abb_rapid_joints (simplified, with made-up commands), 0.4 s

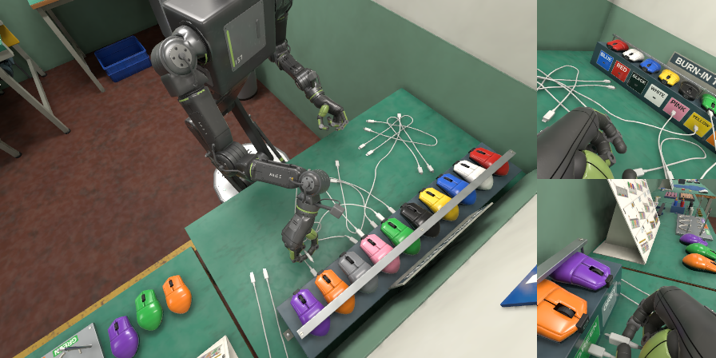R joints 33 8 -11 81 -33 -98 113, 590 -348 96, 51 -14 -85, -26 -97 0, 0, tips 19 34 107, 19 53 108, 7 45 62, -10 43 55, -22 41 50. L joints -18 16 -24 128 -15 -40 95, 402 72 95, 50 -72 -47, -82 -57 0, 10, tips 17 -29 106, 17 -65 108, 6 -43 74, -10 -40 66, -21 -39 59. Torso joints 458. Base. Camera 640 -518 855, -34 34 -87, 77 63 -5
T_ROB_R: MoveAbsJ [33.2,8.3,-10.9,80.5,-33.1,-97.7,113.0], v10, fine, tool0;
T_ROB_R: g_MoveTo 0.0;
T_ROB_R: Set_thumb [18.9,34.3,106.5];
T_ROB_R: Set_index [18.9,53.0,108.4];
T_ROB_R: Set_middle [6.7,44.7,62.4];
T_ROB_R: Set_ring [-9.8,42.9,55.4];
T_ROB_R: Set_little [-22.0,41.5,50.4];
T_ROB_L: MoveAbsJ [-18.2,16.2,-23.8,128.3,-14.7,-39.9,94.9], v10, fine, tool0;
T_ROB_L: g_MoveTo 9.8;
T_ROB_L: Set_thumb [17.5,-29.4,106.4];
T_ROB_L: Set_index [17.4,-64.9,108.0];
T_ROB_L: Set_middle [6.3,-43.4,74.0];
T_ROB_L: Set_ring [-9.8,-40.2,66.2];
T_ROB_L: Set_little [-21.4,-39.0,59.4];
Set_torso [458.1];
Set_base [0.0,0.0,0.0];

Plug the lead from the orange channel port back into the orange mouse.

T_ROB_R: MoveAbsJ [32.8,8.0,-7.3,82.3,-29.3,-97.0,112.6], v40, fine, tool0;
T_ROB_R: Set_thumb [19.7,40.6,103.4];
T_ROB_R: Set_index [20.6,45.9,104.3];
T_ROB_R: Set_middle [6.7,44.6,62.7];
T_ROB_R: Set_ring [-9.8,43.1,55.1];
T_ROB_R: Set_little [-21.7,41.5,50.5];
T_ROB_L: g_MoveTo 9.9;
T_ROB_L: Set_thumb [17.4,-28.6,106.5];
T_ROB_L: Set_index [17.5,-65.2,107.8];
T_ROB_L: Set_middle [6.3,-43.6,74.0];
T_ROB_L: Set_ring [-9.8,-40.2,65.9];
T_ROB_L: Set_little [-20.8,-39.3,58.8];
Set_base [0.0,0.1,0.0];
